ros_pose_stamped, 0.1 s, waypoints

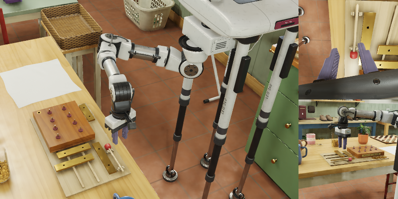R 663 186 124, -1 0 -100, 96 26 -1, 36. Camera 1137 1140 1182, -41 -66 -63, -88 47 7
pose: {position: {x: 0.6632, y: 0.1857, z: 0.1241}, orientation: {x: -0.606, y: -0.795, z: 0.004, w: 0.001}}
gripper: {position: 0.0361}

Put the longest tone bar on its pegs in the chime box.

pose: {position: {x: 0.7002, y: 0.1709, z: 0.1021}, orientation: {x: -0.670, y: -0.742, z: -0.002, w: -0.002}}
